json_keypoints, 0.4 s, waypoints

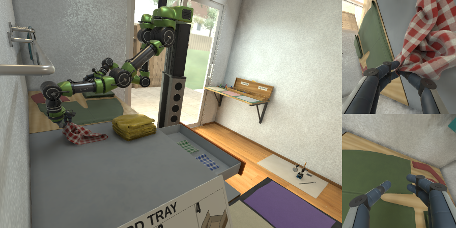R 550 -132 1021, 82 0 -57, 33 -82 47, 32, tips 0 -25 146, 12 24 147, -12 24 147. L 631 341 916, -23 -68 -70, 22 66 -71, 0, tips 0 7 146, 12 -7 147, -12 -5 147. Base. Camera 473 1374 1382, -38 -85 -36, -92 36 12
{"right": {"points": [451.6, -131.2, 1089.2, 541.5, -110.5, 1008.2, 558.5, -153.0, 1032.8], "thumb": [0.0, -25.2, 145.6], "index": [11.5, 24.0, 146.8], "middle": [-11.5, 23.7, 146.7]}, "left": {"points": [658.6, 422.4, 1000.2, 633.5, 347.7, 909.2, 629.1, 334.4, 923.5], "thumb": [0.0, 7.2, 146.2], "index": [11.5, -6.5, 147.3], "middle": [-11.5, -4.8, 146.7]}, "base": [0.0, 0.0, 0.000]}

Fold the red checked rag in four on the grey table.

{"right": {"points": [451.3, -131.3, 1089.7, 541.2, -110.7, 1008.7, 558.1, -152.9, 1033.2], "thumb": [0.0, -25.3, 145.6], "index": [11.5, 24.2, 146.8], "middle": [-11.5, 23.8, 146.6]}, "left": {"points": [644.7, 436.8, 1010.5, 627.0, 351.2, 927.7, 624.2, 339.0, 943.4], "thumb": [0.0, -25.9, 123.9], "index": [11.5, 20.4, 131.8], "middle": [-11.5, 19.8, 132.5]}, "base": [0.1, 0.0, 0.000]}
